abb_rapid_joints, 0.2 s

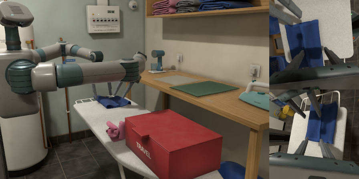R joints 90 11 -89 69 -60 88 -28, 605 61 960, -40 31 -86, 91 0 -42, 51. L joints 100 49 -101 118 -87 73 -22, 550 202 927, 7 -16 -99, -100 0 -7, 92. Torso joints 661. Base. Camera 38 -1261 1369, 44 86 -25, 89 -46 -2
T_ROB_R: MoveAbsJ [90.2,10.8,-88.7,68.8,-60.2,88.3,-28.3], vmax, fine, tool0;
T_ROB_R: g_MoveTo 51.1;
T_ROB_L: MoveAbsJ [99.6,48.7,-101.4,118.0,-87.2,73.5,-21.5], vmax, fine, tool0;
T_ROB_L: g_MoveTo 91.6;
Set_torso [661.3];
Set_base [0.0,0.0,0.0];

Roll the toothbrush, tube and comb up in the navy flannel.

T_ROB_R: MoveAbsJ [90.2,10.8,-88.7,68.7,-60.2,88.3,-28.4], vmax, fine, tool0;
T_ROB_L: MoveAbsJ [99.1,48.3,-102.0,119.1,-89.5,73.4,-19.8], vmax, fine, tool0;
T_ROB_L: g_MoveTo 87.6;
Set_base [0.0,-0.1,0.0];
